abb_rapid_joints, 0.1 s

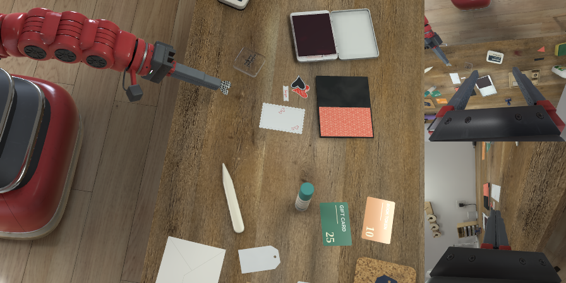R joints -6 2 -15 25 -33 -13 -88, 694 -53 810, 92 0 -39, -39 0 -92, 0. L joints 42 37 -23 4 16 -39 10, 676 225 1051, 0 0 -100, 0 100 0, 80. Torso joints 640. Camera 791 -727 2037, -6 41 -91, 99 15 0
T_ROB_R: MoveAbsJ [-6.4,2.0,-14.9,25.0,-32.7,-12.5,-87.8], vmax, fine, tool0;
T_ROB_R: g_MoveTo 0.0;
T_ROB_L: MoveAbsJ [41.9,36.7,-22.7,3.8,16.1,-39.5,9.6], vmax, fine, tool0;
T_ROB_L: g_MoveTo 80.0;
Set_torso [639.9];

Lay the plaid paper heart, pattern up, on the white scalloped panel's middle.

T_ROB_R: MoveAbsJ [-0.7,6.8,-13.4,22.0,-28.5,-16.8,-88.1], vmax, fine, tool0;
T_ROB_L: MoveAbsJ [41.8,36.7,-22.7,3.7,16.2,-39.5,9.6], vmax, fine, tool0;
